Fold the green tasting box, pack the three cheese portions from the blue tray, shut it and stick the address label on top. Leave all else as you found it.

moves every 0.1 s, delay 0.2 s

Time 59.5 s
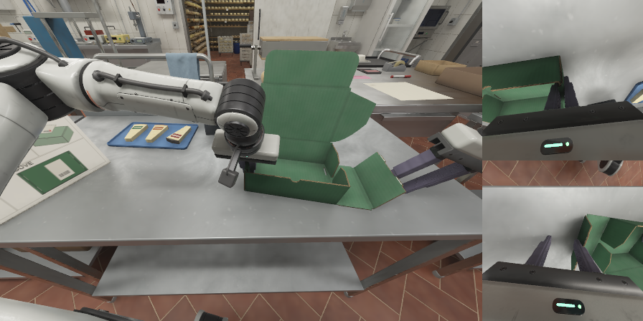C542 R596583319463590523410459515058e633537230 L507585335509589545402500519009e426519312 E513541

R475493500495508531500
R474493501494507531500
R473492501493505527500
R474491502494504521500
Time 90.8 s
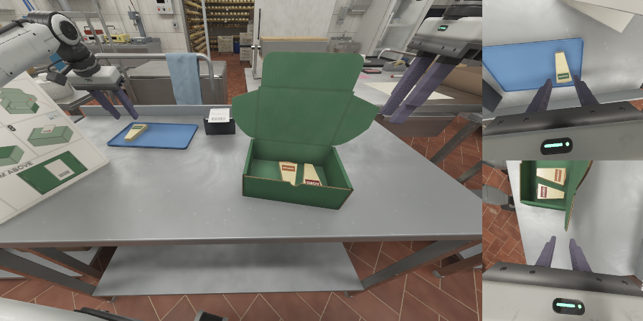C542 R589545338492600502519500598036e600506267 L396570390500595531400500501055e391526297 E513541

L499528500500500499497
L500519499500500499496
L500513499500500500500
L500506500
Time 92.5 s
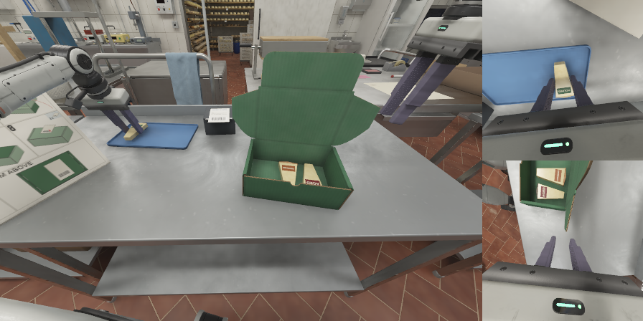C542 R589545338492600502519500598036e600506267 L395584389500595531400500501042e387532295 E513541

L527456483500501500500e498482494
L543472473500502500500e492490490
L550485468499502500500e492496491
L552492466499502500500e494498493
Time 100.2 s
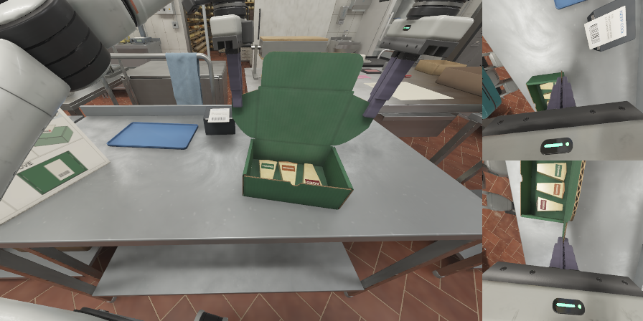C542 R577545341491600498519503598002e591506273 L499545355508600495517504598002e445506308 E513541

R490500487504534500500 L504501485504466499500e474492496
R488501486505538500500 L506502484505463499500e477492495
R485501487505539501500 L508502485504461498500e484492494
R484502490505540502500 L510503487504461497500e490491494
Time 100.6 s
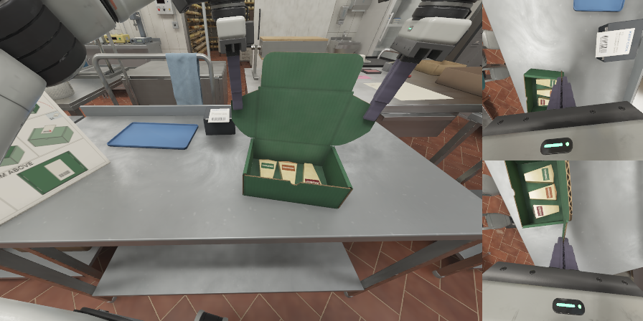C542 R576545337493600504550500587002e599504267 L499545352508600501485500599002e438504308 E513541

R482502493506540502500 L512504488505462496500e494490494
R481503494507539503500 L513504489506462495500e497490494
R481504497508538503500 L514505492506463494500e500490494
R481504499509537504500 L515505495507464493500e504490494
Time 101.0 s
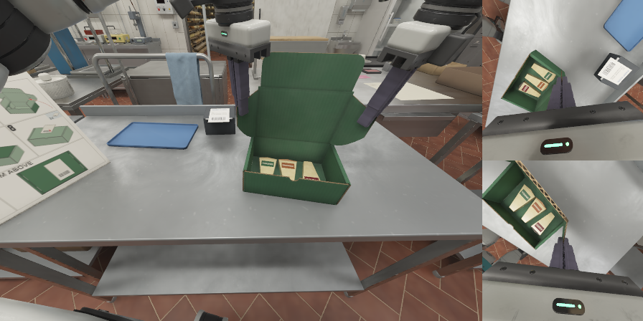C542 R570546333498599515590495543002e605501259 L502546346508599513433495574002e432501305 E513541

R482504502510534504500 L515506498507467492500e504491495
R485506503512529504500 L512507499509472492500e502492495
R490510501518518501500 L506512500516484492500e489493493
R495515498524507497500e515496478 L501517499523495494500
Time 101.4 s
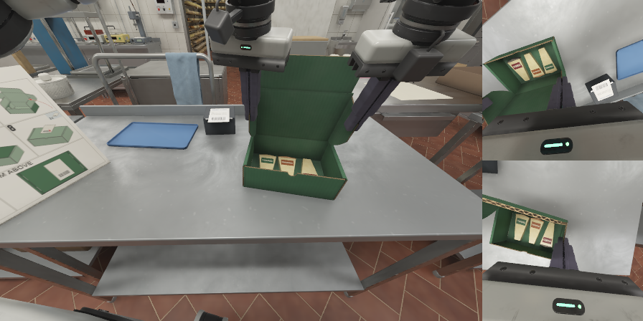C542 R563548332505596527599498488002e605497256 L508548343506596527404499528002e433497303 E513541

R497518497525502495500e514498480 L497519499525500495500
R497519498525501494500 L497521500525501495500
R498520500523500494500 L497521502523502496500
R498517501519499495518 L498518503520502497500
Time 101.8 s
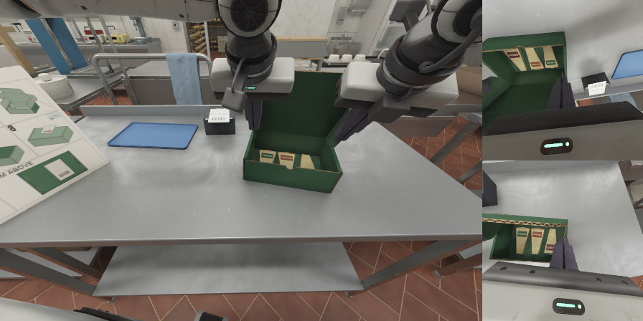C542 R559556332514580559596504472002e611496247 L509555343513580559401504516002e425494299 E513541

R499509501511500497500 L499511502511501499500
R499503501504500499500 L500504501504500500500
hold
R499499500 L501500500500500500500
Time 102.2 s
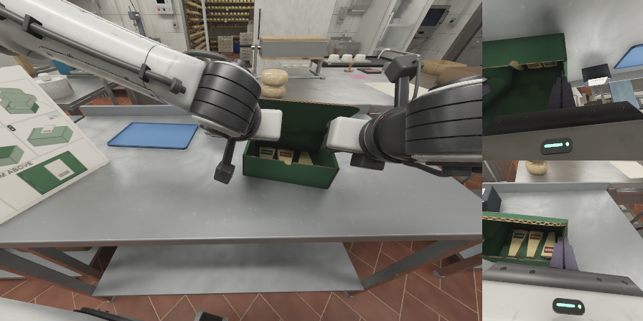C542 R559562332518563575596504473002e611498249 L508562344517563576402504519002e426495300 E513541

R500499500
R500497498
R498485486500499499500
R498473474499497498500e505486475
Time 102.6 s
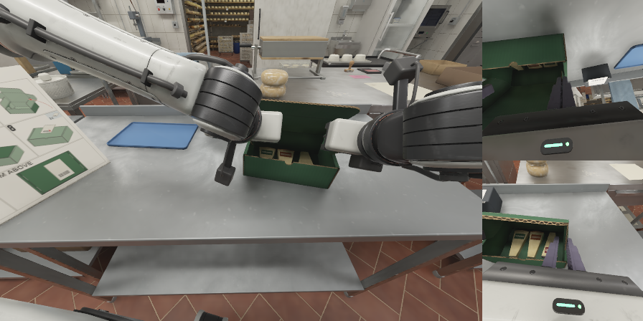C542 R559562332518563576596504474020e611498249 L508562344517563575402504519002e426495300 E513541

R512473475494488492500
R528478484489479486533
R533479492487474484500 L500500501
R527477498487472483500
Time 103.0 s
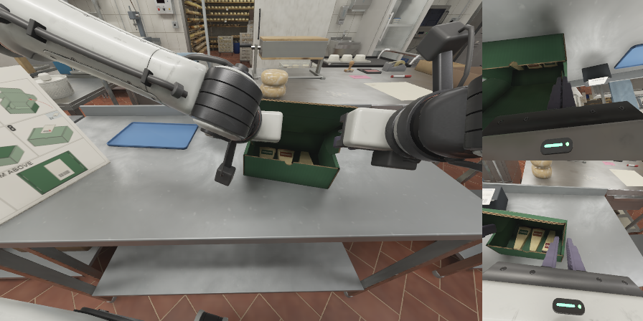C542 R562552323514566574599494486020e619497234 L508562344517563576402504519002e426495300 E513541

R517475506487472482500
R507473515486471481500
R498473521486471481500
R493473522487471481500
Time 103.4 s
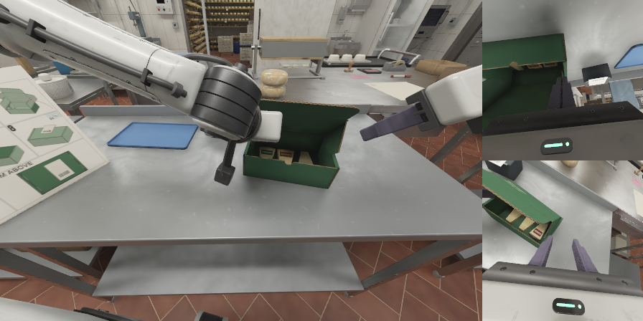C542 R571543322504576565594474524053e623501228 L508562344517563575402504519002e426495300 E513541

R481479519487470481500e465478536
R467487516487470481500e457478539
R455494512487471481500
R448499509488472482500
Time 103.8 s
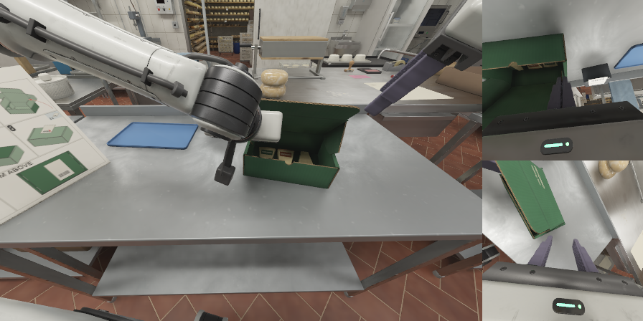C542 R566531332502589546558462572053e606490246 L508562344517563575402504519002e426495300 E513541

R461503503492480488500
R483506497496491495500
R498504495
hold
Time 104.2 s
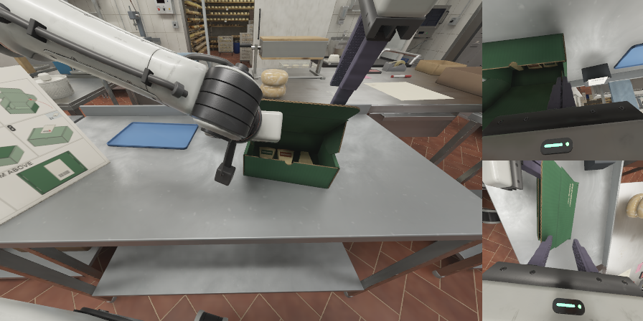C542 R548531334508594533522466592053e591487258 L508562344517563576402504519002e426495300 E513541

hold
hold
hold
hold
L499499500
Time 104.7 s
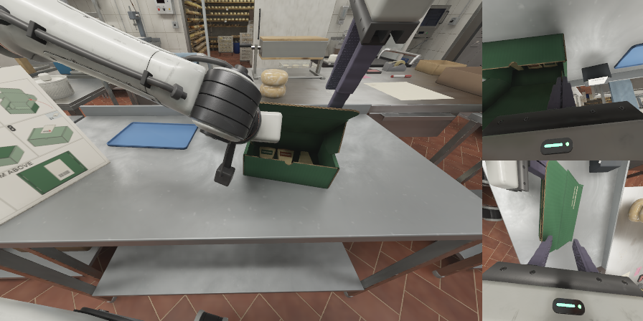C542 R548532333507594533521466592053e591487257 L508562344517563576402503519002e426495300 E513541

hold
hold
L500499500500500500524
hold
hold
L500500500
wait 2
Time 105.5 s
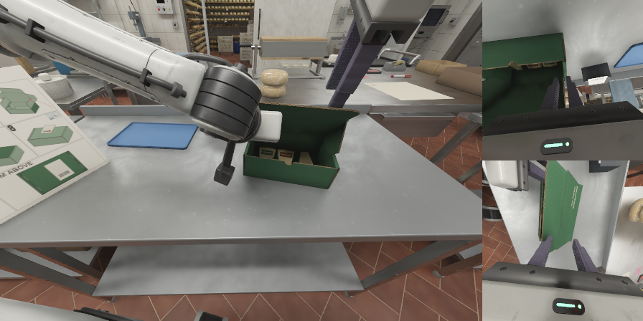C542 R548532333508594533521466592053e592487257 L508561344517563576402503519026e426495300 E513541

hold
L497505502502501501500
L494511505504503502500
L494517504505503502500
L497521500506501500474
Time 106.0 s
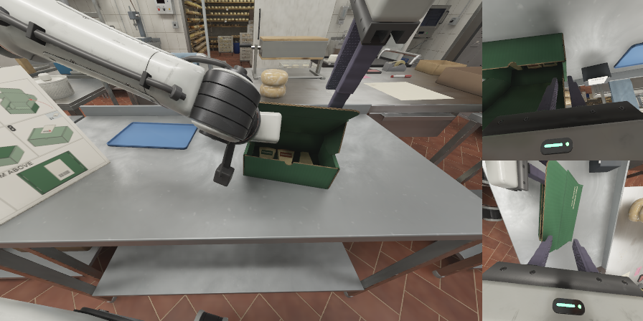C542 R548532334507594533522466592053e591487257 L507563345517562577402502521026e425496301 E513541

L500517497505500499500e511505506
Le506500501
hold
hold
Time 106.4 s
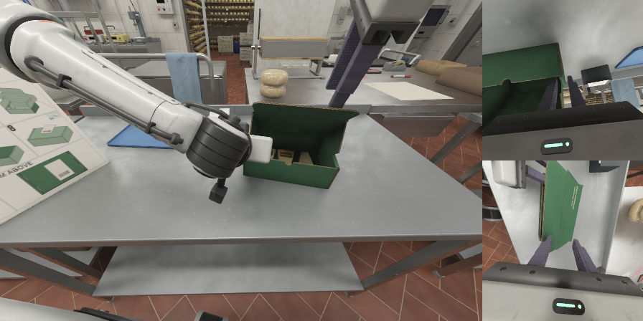C542 R548532333507594533521466592053e591487257 L506570345519556581403500522026e428498303 E513541

hold
hold
R501504501
R502509501499500500500
R502515500497500500500
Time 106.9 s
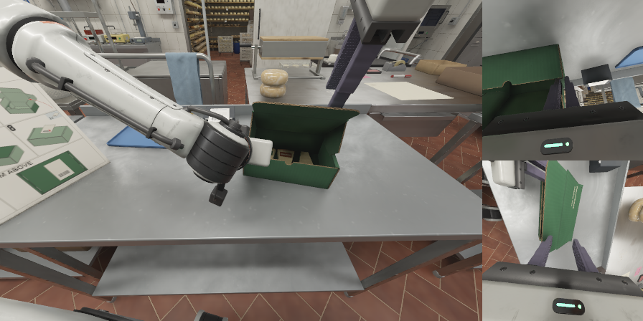C542 R548532333507594533521466592053e591487257 L506570345519556581403499523011e428498303 E513541

R501518498497499500500
R500521498497499500500
R501523500497500501500
R501525500497501501500
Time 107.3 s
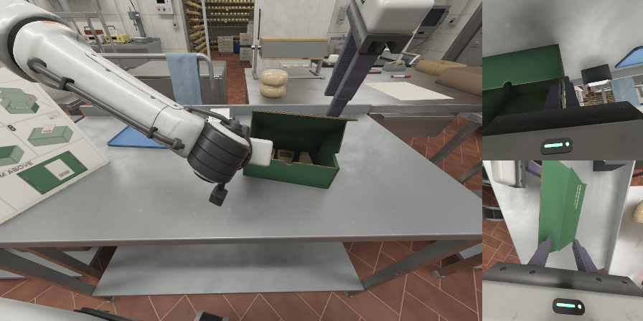C542 R548536333507595530521469593053e592489259 L506570345518556581403499523011e428498303 E513541

R501525498498500500500e504505502
R501522500497500500500
R501520504497500500500
R502518508497500500500
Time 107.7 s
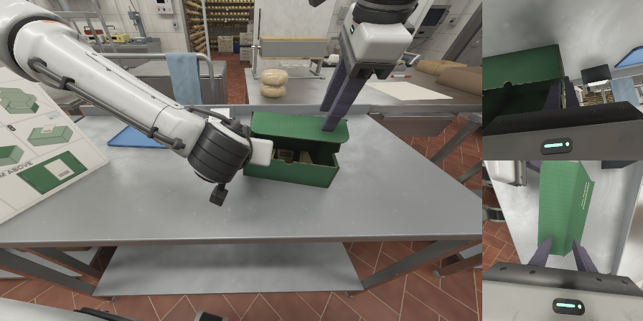C542 R548545332506596526521474594053e594492260 L506570345518556581403499522011e428498303 E513541

R502514510
R503511511499500500500
R503509512 L501500500500500498515
R503506509
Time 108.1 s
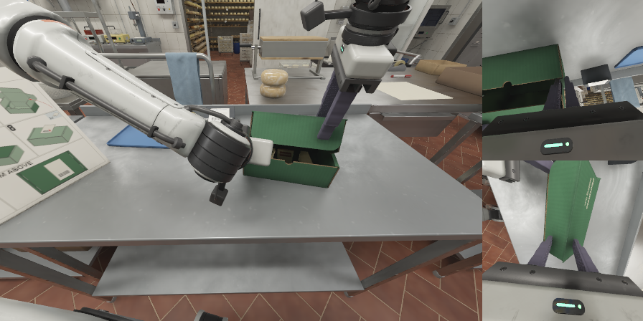C542 R549551335505597522521478595053e593495264 L506570345518556581402499522011e428498303 E513541

R502504505
hold
L500500500
hold
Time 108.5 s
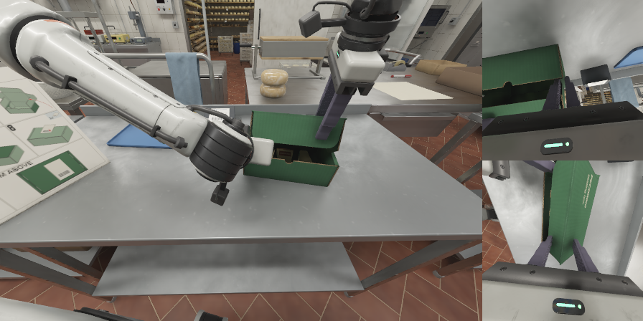C542 R549552338505598521521478595053e592496265 L506570345518556581402499522026e428498303 E513541

L499500500
L497493488
L494481473
L479481476
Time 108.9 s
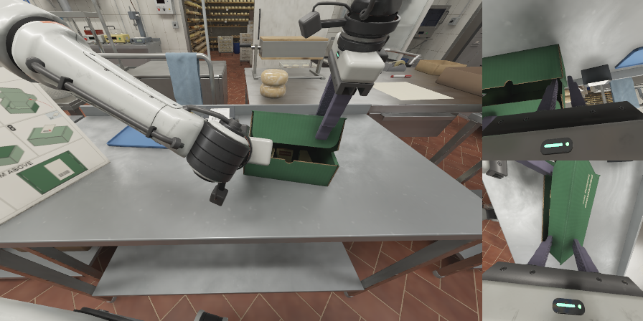C542 R549552338505598521521478595053e592496265 L506570344519556581403500522026e427497302 E513541

R500502501 L461488493500500501500e456497483
R500506499505501499500 L464482514503503509500e459495481
R499512496512501497500 L482466530509508519500e480488481
R500516494516500496500 L495460539512511527500e497484485
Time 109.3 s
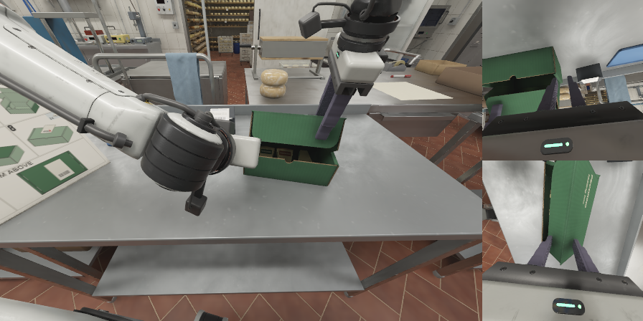C542 R549553338505597522521477595054e594495264 L495562338519555581403499523026e413494295 E513541

R499518493517500496500 L496463541514512531500e503485488
R499518494517500497500 L494473539515513532500e504489492
R499517495515500497509 L493483535515514532500e502496498
R499511496501500500500 L492497531514514532500e497509508
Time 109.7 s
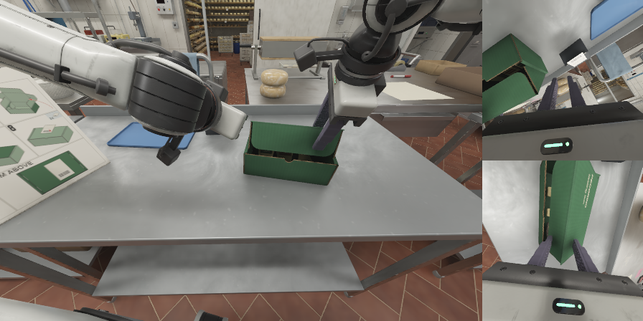C542 R549558336510590542520456588054e599494258 L491548352513547587414462534026e412489291 E513541

R500503496483500504532 L491510528514514531500e490526518
R499500493472500506500 L489525524514514531500e485541524
R496500488470500507500 L488538519514514532500e482549524
R495501487474500506500 L488549513513513530500e482556522
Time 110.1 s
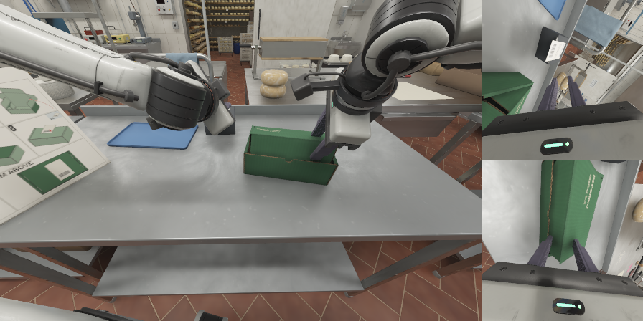C542 R549562334510589544520454587062e600494257 L488546366513534593450421536026e411494294 E513541

R497505491480500504500 L489555508512512527500e482560517
R498510494486500503500 L492541504508508519500e487544509
R499513496492500502500 L497516501504504508500
R499514497496500501500
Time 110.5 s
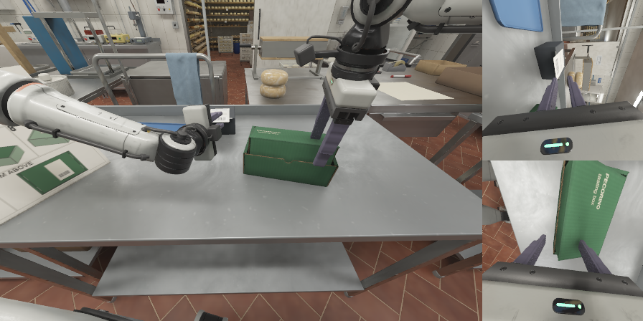C542 R547563329501600505522494597086e594500267 L482569372519522596501403523026e402521303 E513541

R500515498 L501500500
R500513499
R500510500 L500500500
R500506500
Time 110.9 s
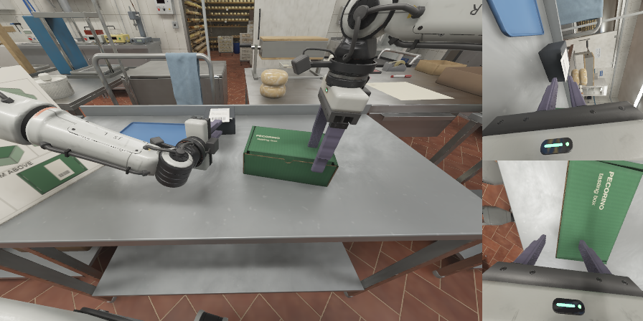C542 R547569328500600500523500597086e594502269 L482570373520521596505402520026e402522303 E513541

R500505500
hold
hold
hold
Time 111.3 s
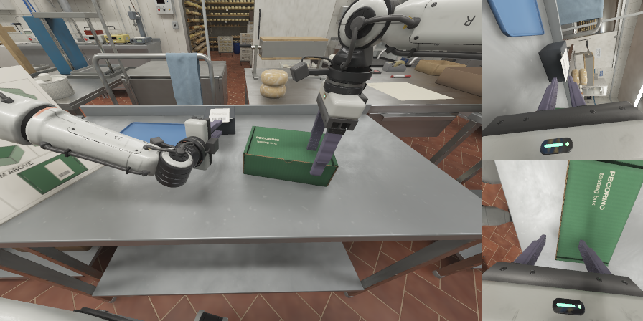C542 R547570328500600501523499597086e594502269 L482570373520521596504402520026e402522303 E513541

hold
hold
L500501502
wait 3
L499501513e497509500
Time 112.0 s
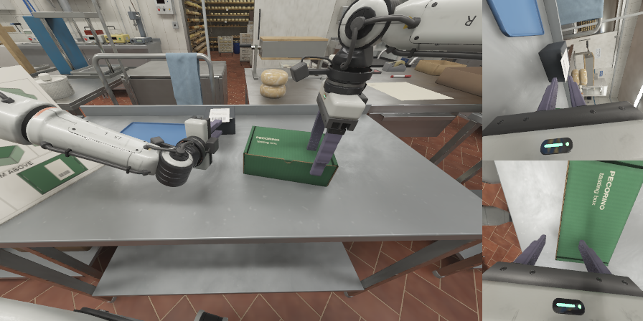C542 R547570328500600501523499597086e594502269 L482570373520521596504402520026e402522303 E513541

L498501525e495512500
L497502528e499507501
L498501523500500500474
L499500514
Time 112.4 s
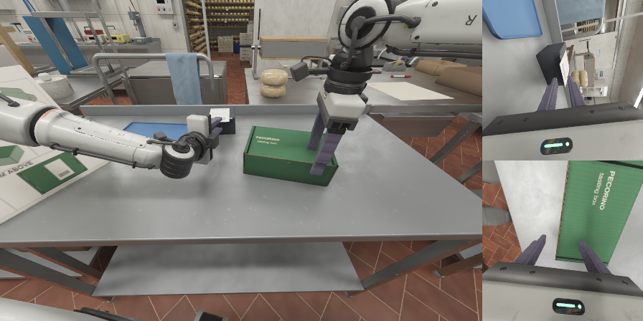C542 R547570328500600501523499597086e594502269 L481570381520521596504402520026e401525304 E513541

hold
hold
hold
hold
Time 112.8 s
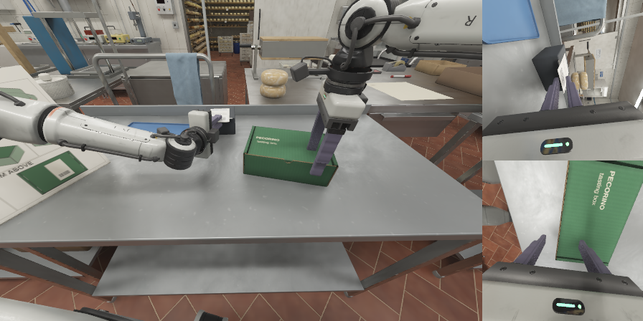C542 R547570328500600501523499597086e594502269 L481570385520520596504402520002e401525304 E513541

R501503500
R508494502501499500500 L500499500
R517483505504499499460 L500492499
R521475509507500499460 L500482497
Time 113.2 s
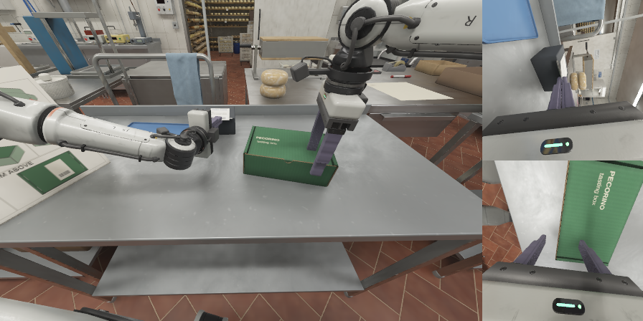C542 R547570328500600501522499597086e594502269 L481569385520520596503402519000e401525304 E513541

R519476511507500498460 L501476492
R517481518507500498500 L505471477500501501500e496482492
R515487525507500498460 L511471461e499480493
R514490528508500498460 L524480455500503500500e510484501
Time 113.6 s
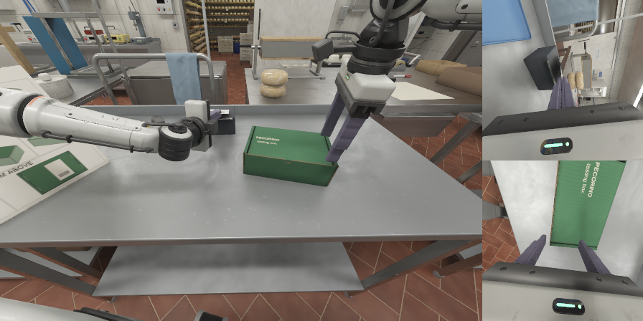C542 R556560332502599511521489597073e598500264 L481561382520521596504402520000e399522302 E513541

R512492529508500498460 L537492457500505500500e523488510
R512493530508500498460 L545497460500506500500e534489515
R511493528507500498467 L547498462500507500500e540490515
R507495517 L549499465500507500500e544492515
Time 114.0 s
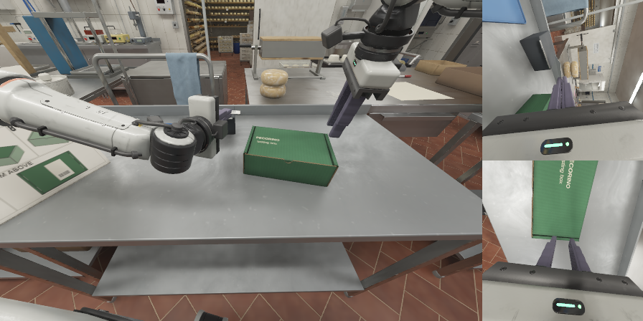C542 R562556344505597522521478595022e596499265 L493554363526521594505402520000e403514302 E513541

R502498506502500500500 L551500467500507500500e548494514
L553500471500507500500e550496511
L555500474500508500500e548499508
L556501479500508500500e549501504
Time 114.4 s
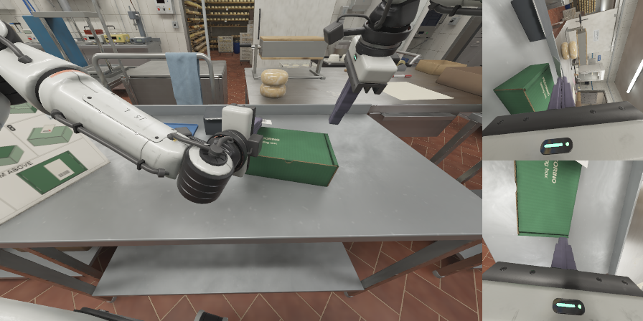C542 R564554350506596527521473594000e595500267 L515553348535521591507402519000e422511308 E513541

L553501483500507500500e543501502
L534501490500505500500e526502500
hold
L500500500
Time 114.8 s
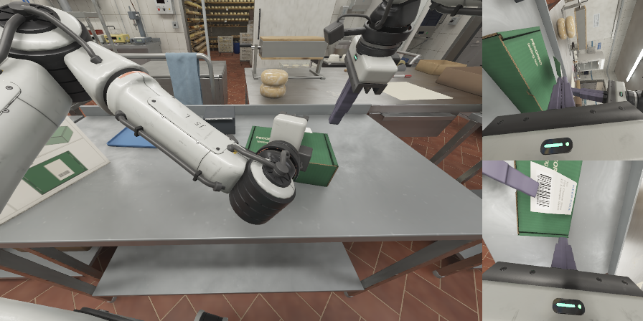C542 R564554350506596527521472594000e595500266 L538554339544521587510402519000e443511310 E513541

hold
hold
hold
R479501506501500500500 L499508499
R459503512502500499500 L499515497
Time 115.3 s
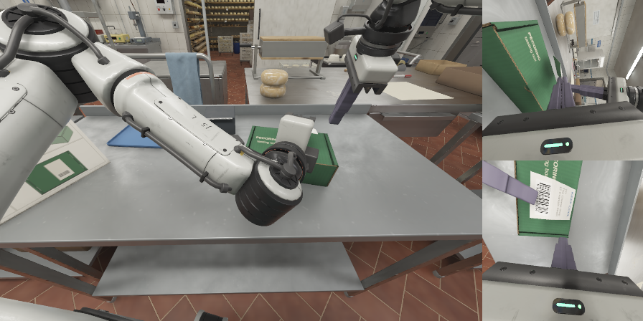C542 R564554350506596527521472594000e595500266 L539554339545521587510402518000e445511310 E513541

R453508515503500499500e468498516 L498519495
R461513516504500499500 L499519494
R475518514502500500500 L500516494
R486522510 L499514495
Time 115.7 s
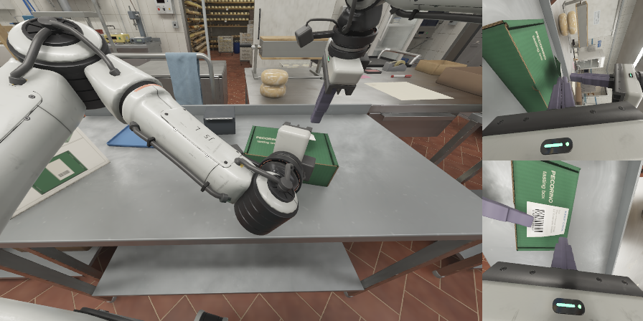C542 R551556355507595529521470593000e586500271 L538559338545521587510402518000e447514311 E513541

R495521506499500501500 L499510496
R499519502 L499507497
R500515500
R500512499 L500500500500500500510
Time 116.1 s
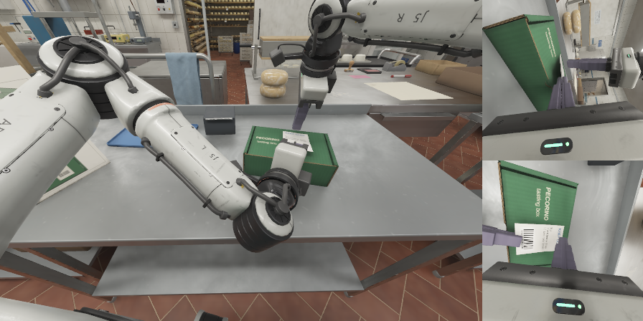C542 R543565359507595530521469593000e580504277 L538565335545521587510402518000e450518312 E513541

R500507500 L500498500
L500497500500500500512
R500505500
L500499497
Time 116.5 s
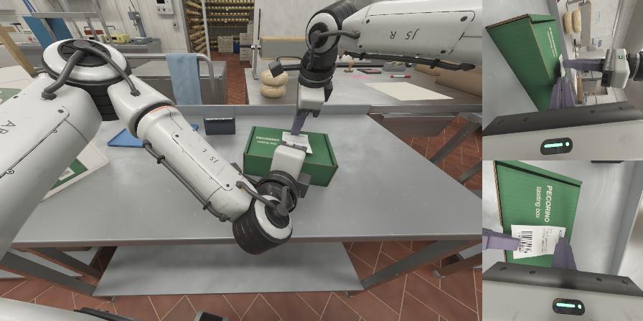C542 R543569359506595531521469593000e581505277 L538566335545520587509402518002e450519313 E513541

L497498488e505496498
R500504500 L492496480499499501500e506493497
R500499500 L477489486494497502500e486488497
R500495498498500500500 L462483497489495504500e460482497
